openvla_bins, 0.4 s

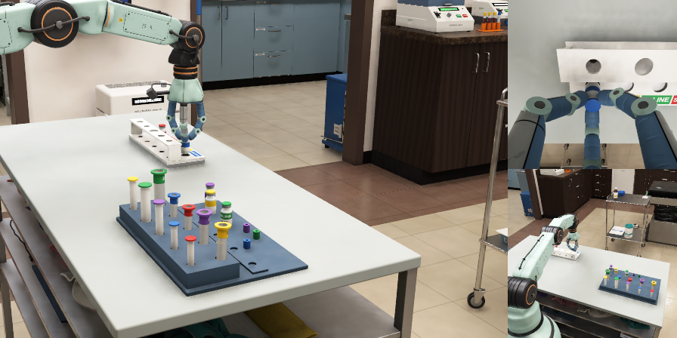R -173 -86 1781, -3 95 31, 2 -31 95, 12, tips 0 -14 146, 13 7 146, -12 6 146. Base. Camera 540, 2 -95 -31

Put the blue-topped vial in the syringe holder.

128 135 131 128 128 128 1 128 126 128 129 129 129 127 129 129 128 128 128
